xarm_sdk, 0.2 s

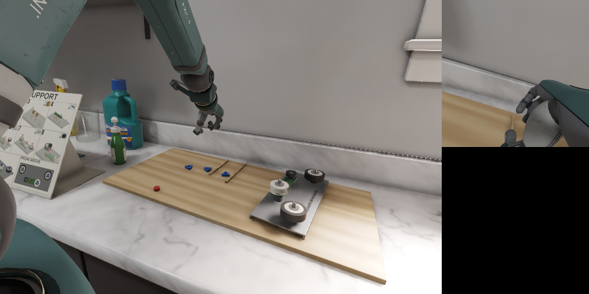R 651 241 146, 6 35 -93, 100 -9 3, 20, tips 16 22 106, 17 71 107, 6 43 74. Base. Camera 83 -232 362, 76 55 -34, 59 -80 3
arm.set_servo_cartesian([650.7, 241.2, 145.8, 178.5, -20.8, 85.4])
arm.set_gripper_position(173)
arm.move_thumb(16.5, 22.5, 105.8)
arm.move_index(16.8, 70.7, 107.2)
arm.move_middle(5.9, 43.4, 73.9)
base.move(0.0, 0.0, 0.0)

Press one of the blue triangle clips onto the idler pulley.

arm.set_servo_cartesian([636.7, 277.8, 122.1, 179.2, -24.8, 84.6])
arm.set_gripper_position(191)
arm.move_thumb(16.7, 21.4, 106.8)
arm.move_index(17.0, 72.8, 108.0)
arm.move_middle(5.9, 43.4, 74.8)
